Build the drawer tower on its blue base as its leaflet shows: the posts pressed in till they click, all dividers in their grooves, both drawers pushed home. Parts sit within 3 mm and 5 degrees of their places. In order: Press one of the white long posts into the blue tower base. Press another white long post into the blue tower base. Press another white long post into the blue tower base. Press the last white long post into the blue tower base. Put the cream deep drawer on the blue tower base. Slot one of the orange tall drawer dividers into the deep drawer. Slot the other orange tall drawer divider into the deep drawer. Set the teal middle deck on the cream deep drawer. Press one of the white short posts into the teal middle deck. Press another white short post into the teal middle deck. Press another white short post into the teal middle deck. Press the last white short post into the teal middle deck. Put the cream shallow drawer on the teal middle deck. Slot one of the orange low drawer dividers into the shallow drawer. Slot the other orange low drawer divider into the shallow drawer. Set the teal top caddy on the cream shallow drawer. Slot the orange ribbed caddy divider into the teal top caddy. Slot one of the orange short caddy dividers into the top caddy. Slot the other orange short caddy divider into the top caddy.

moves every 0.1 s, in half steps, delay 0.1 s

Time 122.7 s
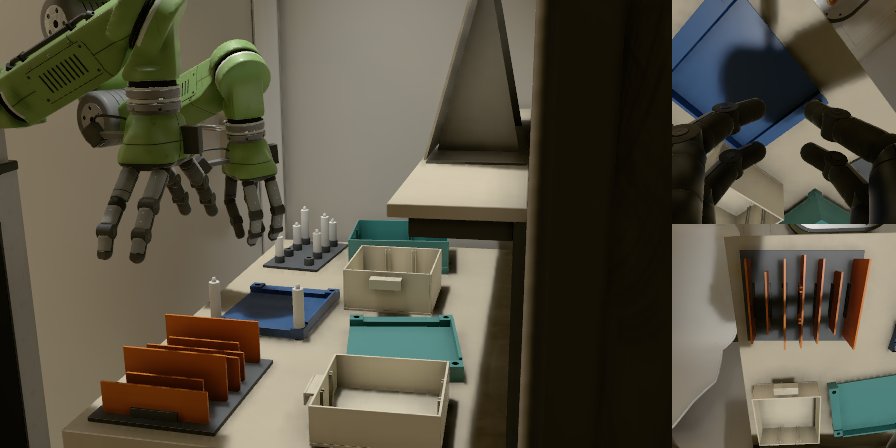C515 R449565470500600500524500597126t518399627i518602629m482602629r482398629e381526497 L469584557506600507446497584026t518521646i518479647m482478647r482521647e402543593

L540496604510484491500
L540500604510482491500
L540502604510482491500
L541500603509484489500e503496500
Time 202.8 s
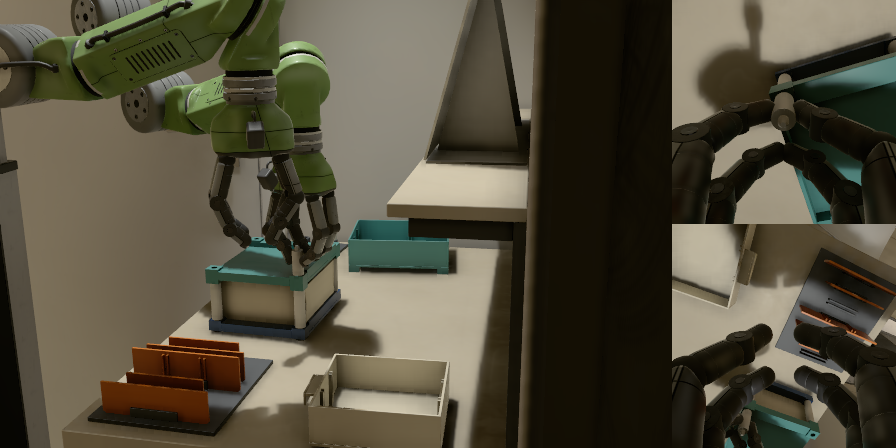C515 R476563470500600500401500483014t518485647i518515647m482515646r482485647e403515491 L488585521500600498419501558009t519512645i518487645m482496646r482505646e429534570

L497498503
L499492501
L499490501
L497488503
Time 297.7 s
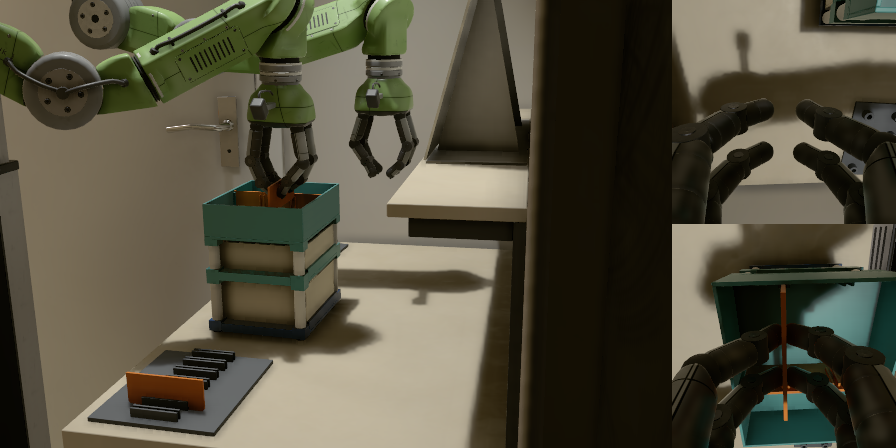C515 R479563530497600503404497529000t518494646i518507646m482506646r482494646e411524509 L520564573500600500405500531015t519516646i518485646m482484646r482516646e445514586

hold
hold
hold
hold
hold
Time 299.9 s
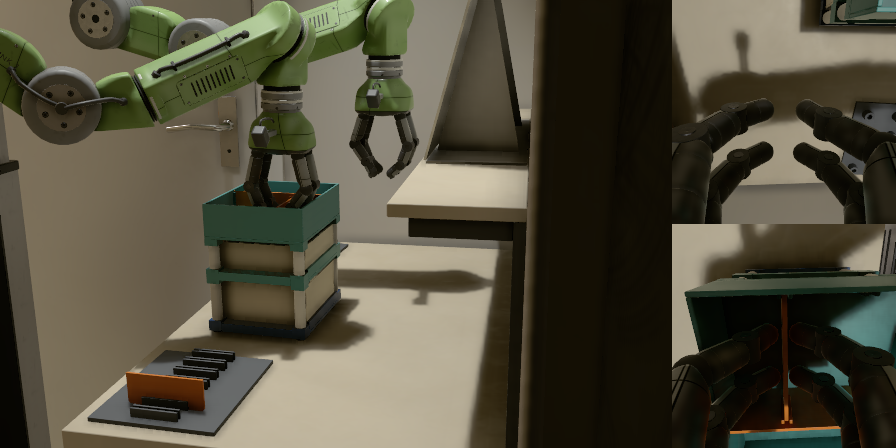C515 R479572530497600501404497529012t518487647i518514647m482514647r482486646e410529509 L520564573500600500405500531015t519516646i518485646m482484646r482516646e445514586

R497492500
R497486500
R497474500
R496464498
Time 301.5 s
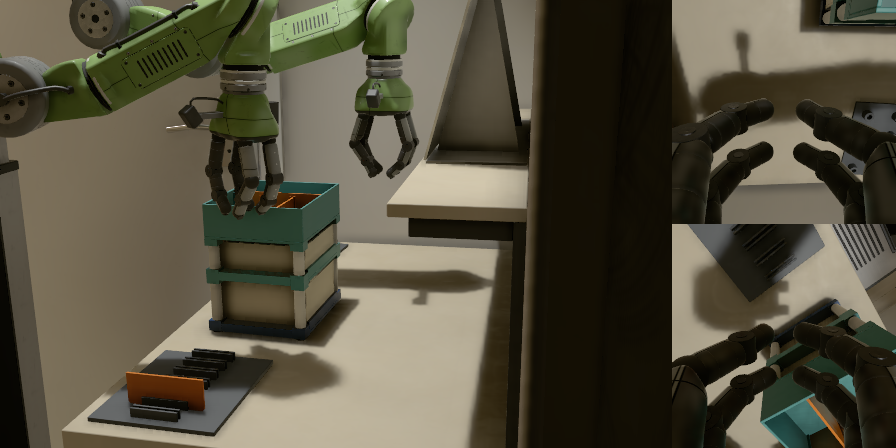C515 R466565501495600502443496582013t518486647i518515647m482514647r482486646e396527499 L520564573500600500405500531015t519516646i518485646m482484646r482516646e445514586

R471536440497540503500
R471538440497540503500
R472540442497538503500
R472540442496538501500
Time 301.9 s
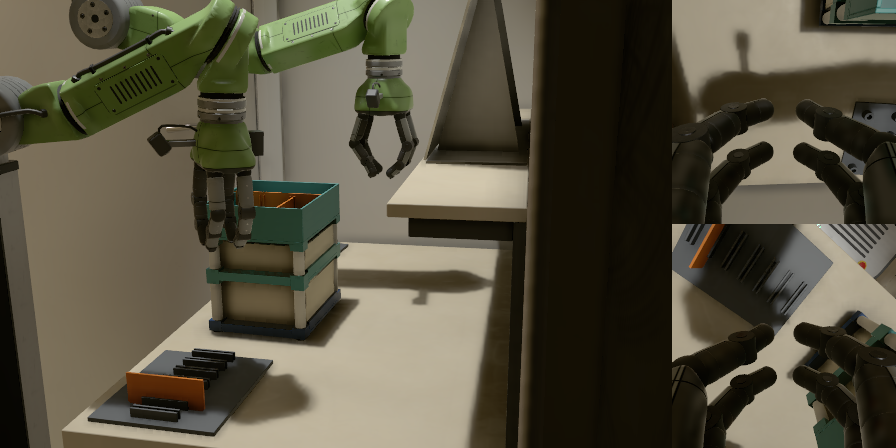C515 R461572490494600503466496594013t518486647i518515647m482514647r482486646e391533497 L520564572500600500405500531015t519516646i518485646m482484646r482516646e445514586

R473542441496538501500
R473546441497538503500
R473548441497538503500
R472550442496538501500
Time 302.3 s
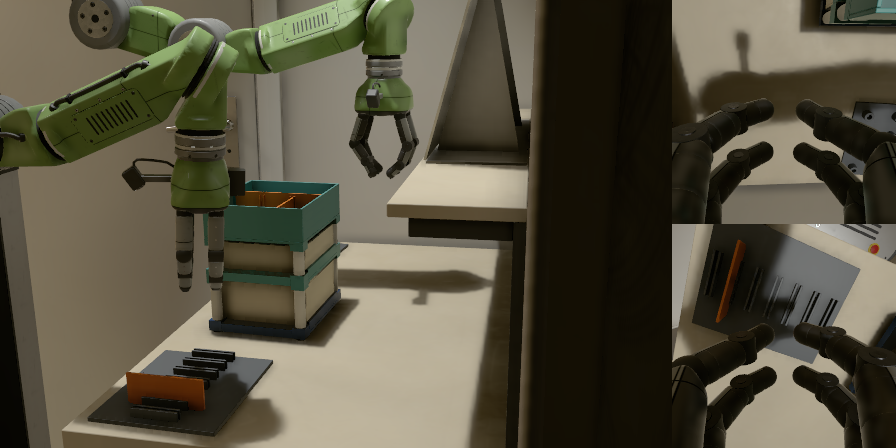C515 R456582477493600503494497600013t518486647i518515647m482514647r482486646e387538495 L520564572500600500405500531015t519516646i518485646m482484646r482516646e445514586

R470554443496538501500
R472556445496536501500
R478552458496528501500
R484542474497518500500
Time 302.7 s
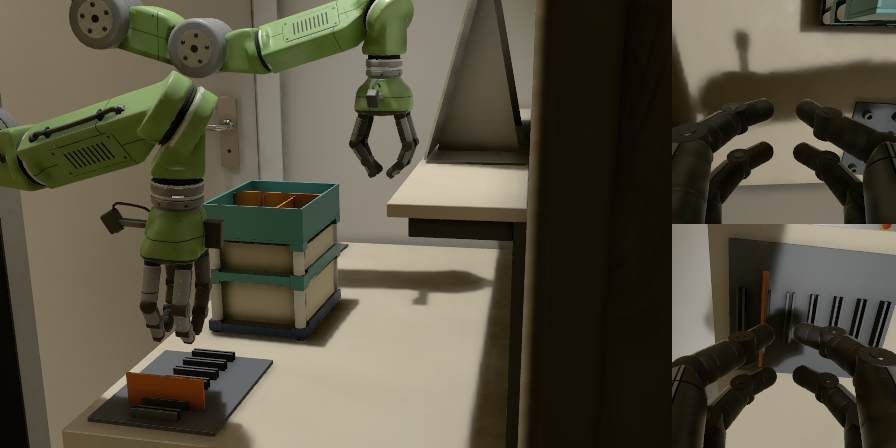C515 R450594465492600503521499598013t518486647i518515647m482514647r482486646e385541495 L520564572500600500405500531015t519516646i518485646m482484646r482516646e445514586

R491526487
R494510497500504500500
hold
R499498501
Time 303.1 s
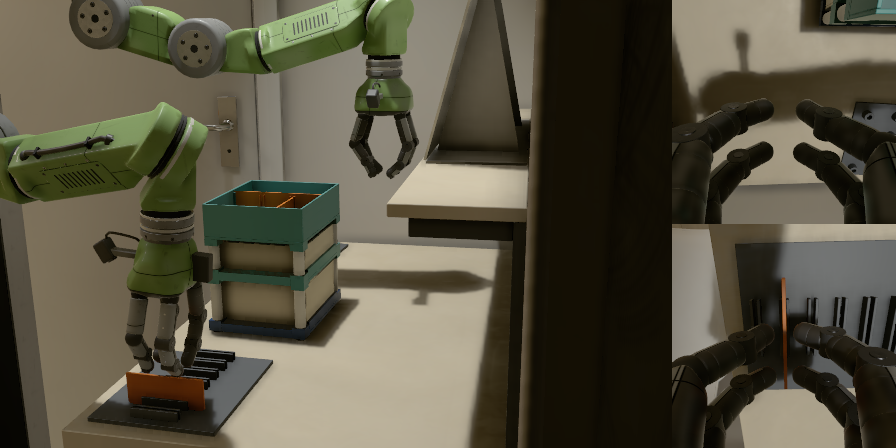C515 R449599463492600503527499596013t518486647i518515647m482514647r482486646e384542495 L520564572500600500405500531015t519516646i518485646m482484646r482516646e445514586

Re501512499
R500510500
R499524501
R499530501
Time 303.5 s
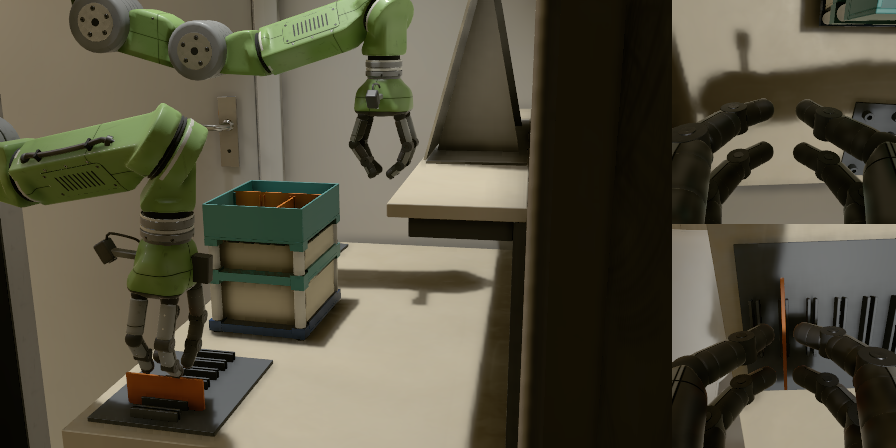C515 R449600463492600503527499596013t518486647i518515647m482514647r482486646e384543495 L520564572500600500405500531015t519516646i518485646m482484646r482516646e445514586

R500530500499500499500t500502500i500497499m500498500r500501500
R499522501t500505500i500494499m500495500r500504500
R499516501t500505500i500494500m500495500
R497508500t500505500i500495500m500495500r500504500
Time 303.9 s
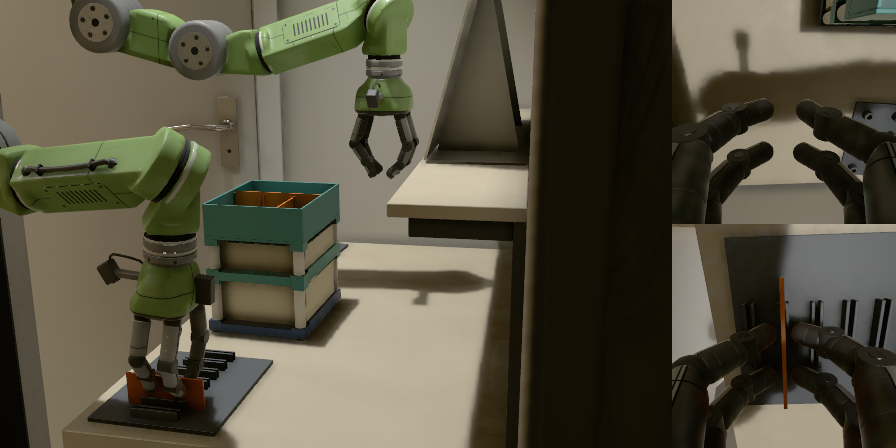C515 R449606463492600502527500596006t518489647i518511646m482511647r482488646e384544495 L520564572500600500405500531015t519516646i518485646m482484646r482516646e445514586

Rt500505500i500495500m500495500r500504500
Rt500505500i500495500m500495500r500504500
Rt500499500i500499500m500499500r500504501
Rt500505498i500493497m500493497r500505498
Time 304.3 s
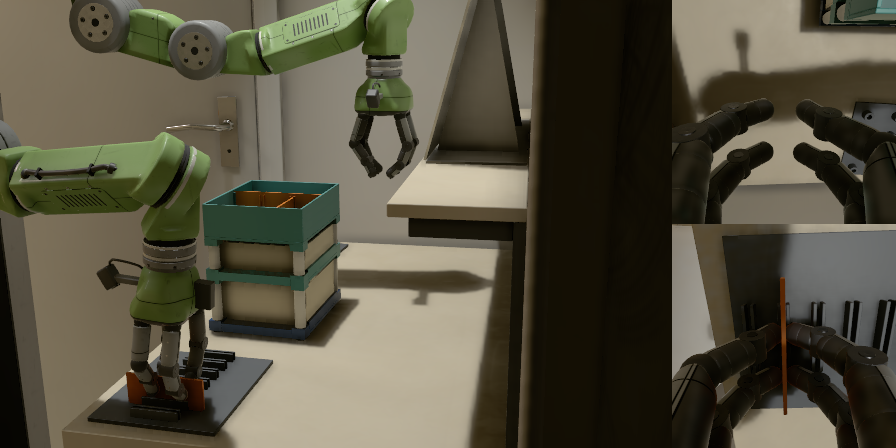C515 R449607463493600502527500596000t518492648i518508648m482508648r482492647e384544495 L520564572500600500405500531015t519516646i518485646m482484646r482516646e445514586

R499496501t500516492i500478488m500478488r500519489
R499492501t500525485i500466478m500466477r500532478
R499482501t500528482i500462473m500462473r500536474
R499474501r500535476
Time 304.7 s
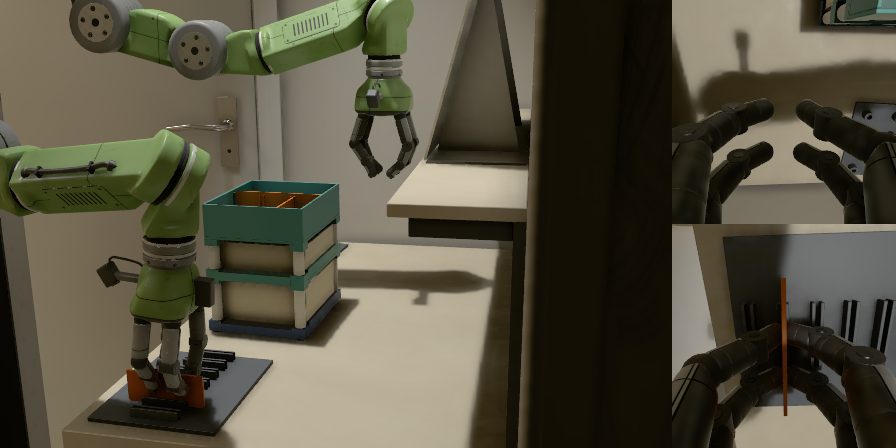C515 R449605463493600502527500596000t518494646i518507646m482506646r482494645e384544495 L520564572500600500405500531015t519516646i518485646m482484646r482516646e445514586

R500460506500502500500t500526483r500534476
R505446512500508500500
R516432526500520500500
R526424541500530500500
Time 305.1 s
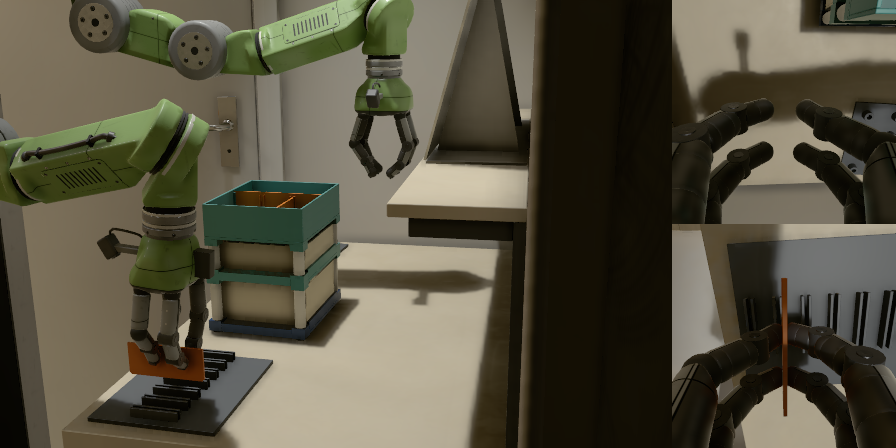C515 R451592467494600503536500593000t518495646i518507646m482506646r482494645e385543495 L520564572500600500405500531015t519516646i518485646m482484646r482516646e445514586

R531422550499536499500
R530428554499538499500
R525434558500538500500
R518440559500538500500
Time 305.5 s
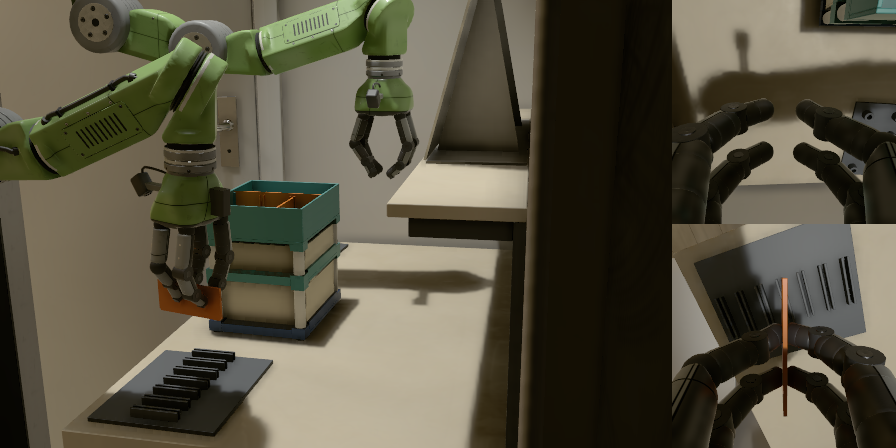C515 R457577478495600503560501580000t518495646i518507646m482506646r482494645e389540495 L520564572500600500405500531015t519516646i518485646m482484646r482516646e445514586

R512442562501538499500
R505446563501538499500
R500448562501538499500
R498452561501538499500
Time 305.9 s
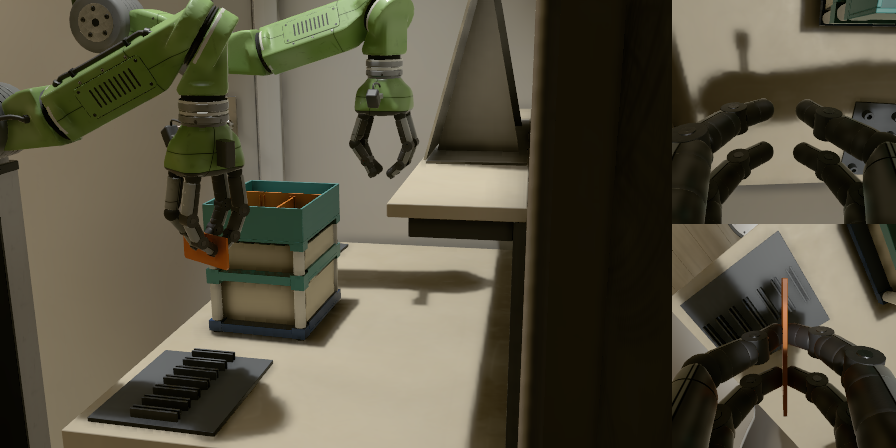C515 R459566491497600504580500560000t518495646i518507646m482506646r482494645e388530497 L520564573500600500405500531015t519516646i518485646m482484646r482516646e445514586

R501454561501538499500
R504456558501538499500
R506460557501538499500
R506462557501538499500
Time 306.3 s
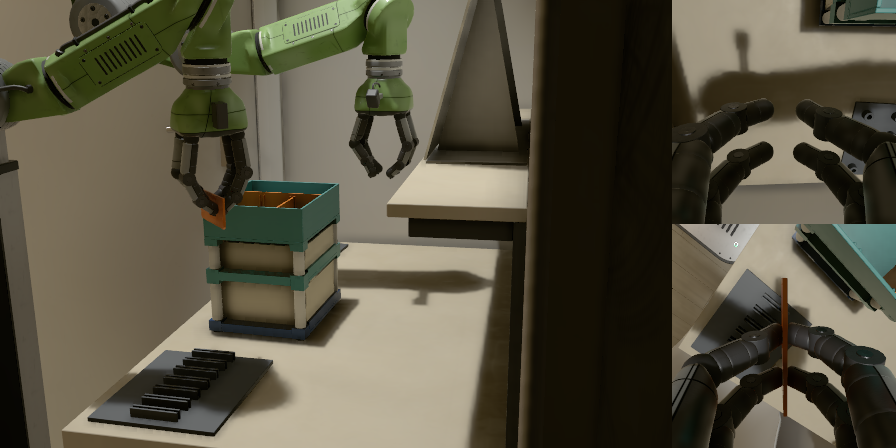C515 R460557504499600504594499535000t518495646i518507646m482506646r482494645e388523499 L520564572500600500405500531015t519516646i518485646m482484646r482516646e445514586

R507464558503538500500
R510466559503538500500
R511472557501538499500
R511476557503538497500
